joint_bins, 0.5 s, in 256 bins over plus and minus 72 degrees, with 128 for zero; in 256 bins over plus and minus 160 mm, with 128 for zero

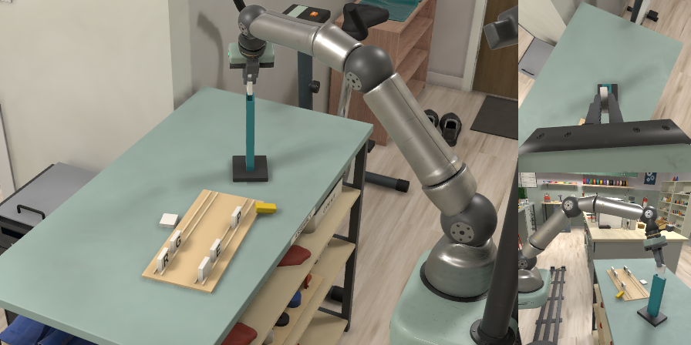R joints 1 37 -27 63 -1 61 39, 680 -253 291, 24 -39 -89, -85 -52 0, 11. Torso joints 522. Base. Camera -132 1418 1192, 36 -76 -54, -90 -43 1

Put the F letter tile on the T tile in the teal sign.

128 130 127 127 128 128 132 18 128 128 128 128
